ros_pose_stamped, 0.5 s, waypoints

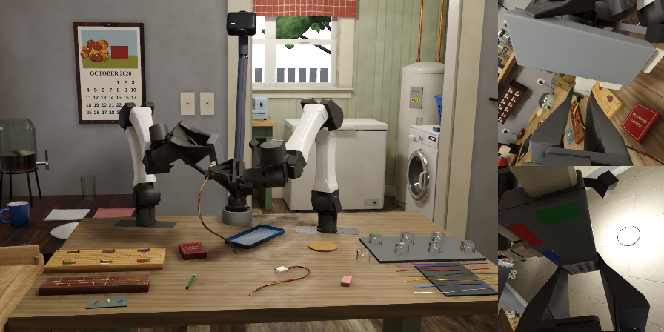R 287 -32 307, 46 76 46, -83 20 51, 45. L 316 -26 236, 1 -99 -11, -48 10 -87, 22. Camera 1764 222 537, -98 -10 -19, -10 99 0
right_pose: {position: {x: 0.2874, y: -0.0322, z: 0.3066}, orientation: {x: -0.106, y: 0.511, z: 0.624, w: 0.582}}
right_gripper: {position: 0.0447}
left_pose: {position: {x: 0.3158, y: -0.0263, z: 0.2364}, orientation: {x: 0.187, y: -0.722, z: 0.646, w: 0.161}}
left_gripper: {position: 0.0225}

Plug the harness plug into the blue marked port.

right_pose: {position: {x: 0.2878, y: -0.0322, z: 0.3061}, orientation: {x: -0.110, y: 0.510, z: 0.621, w: 0.584}}
right_gripper: {position: 0.0347}
left_pose: {position: {x: 0.3136, y: -0.0263, z: 0.2379}, orientation: {x: 0.180, y: -0.722, z: 0.648, w: 0.162}}
left_gripper: {position: 0.0125}
